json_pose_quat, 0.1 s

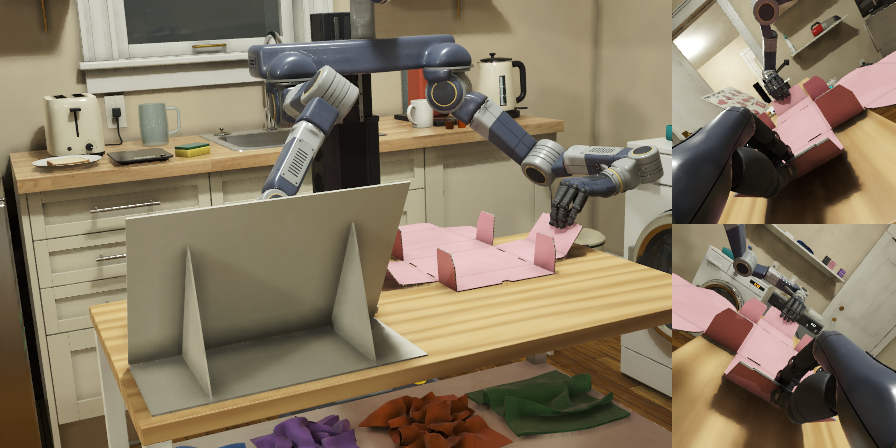R 491 -224 61, -8 53 -85, 1 85 53, 0, tips 15 38 124, 21 50 125, 6 50 124, -13 50 122, -28 49 109. L 498 229 60, -10 -55 -83, 2 83 -55, 0, tips 15 -39 124, 21 -50 125, 3 -51 124, -13 -51 122, -28 -49 110. Base. Camera 1920 -873 494, -90 37 -23, 39 92 -5
{"right": {"position": [0.491, -0.224, 0.061], "rotation": [0.042, 0.007, -0.961, -0.275], "gripper": 0.000, "thumb": [0.015, 0.038, 0.124], "index": [0.021, 0.050, 0.125], "middle": [0.006, 0.050, 0.124], "ring": [-0.013, 0.050, 0.122], "little": [-0.028, 0.049, 0.109]}, "left": {"position": [0.498, 0.229, 0.060], "rotation": [0.043, -0.022, -0.956, 0.289], "gripper": 0.000, "thumb": [0.015, -0.039, 0.124], "index": [0.021, -0.050, 0.125], "middle": [0.003, -0.051, 0.124], "ring": [-0.013, -0.051, 0.122], "little": [-0.028, -0.049, 0.110]}, "base": [0.000, 0.000, 0.000]}

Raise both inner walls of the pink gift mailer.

{"right": {"position": [0.491, -0.210, 0.082], "rotation": [0.041, 0.003, -0.975, -0.220], "thumb": [0.021, 0.079, 0.098], "index": [0.019, 0.026, 0.112], "middle": [0.005, 0.041, 0.119], "ring": [-0.012, 0.043, 0.119], "little": [-0.027, 0.047, 0.108]}, "left": {"position": [0.497, 0.216, 0.082], "rotation": [0.041, -0.016, -0.975, 0.219], "gripper": 0.001, "thumb": [0.022, -0.081, 0.098], "index": [0.019, -0.026, 0.112], "middle": [0.005, -0.041, 0.119], "ring": [-0.012, -0.044, 0.119], "little": [-0.027, -0.047, 0.109]}}
